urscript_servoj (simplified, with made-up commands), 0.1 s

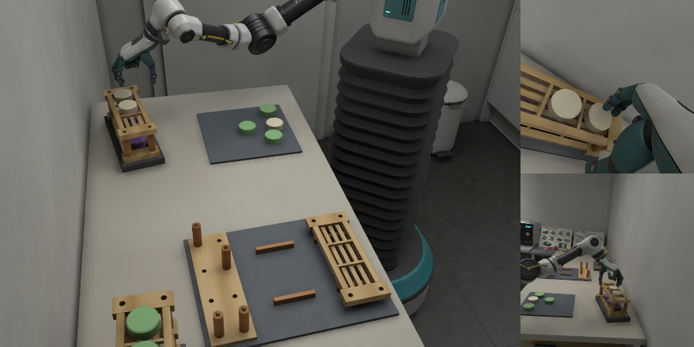R joints 42 39 71 6 -85 35, 527 -609 171, -2 -5 -100, 59 -81 3, 72, tips 15 3 124, 24 90 126, 6 90 125, -10 40 65, -21 39 58. Torso joints 401. Base. Camera 1593 346 912, -70 -37 -61, -47 88 1
servoj([0.7260, 0.6746, 1.2335, 0.0979, -1.4921, 0.6078])
rq_move(65)
set_thumb([0.015, 0.003, 0.124])
set_index([0.024, 0.090, 0.126])
set_middle([0.006, 0.090, 0.125])
set_ring([-0.010, 0.040, 0.065])
set_little([-0.021, 0.039, 0.058])
set_torso([0.401])
set_base([0.000, 0.000, 0.0000])

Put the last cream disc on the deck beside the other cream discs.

servoj([0.5477, 0.6696, 1.4721, 0.0956, -1.6107, 0.7990])
rq_move(66)
set_thumb([0.015, 0.003, 0.125])
set_ring([-0.010, 0.040, 0.066])
set_little([-0.021, 0.039, 0.060])
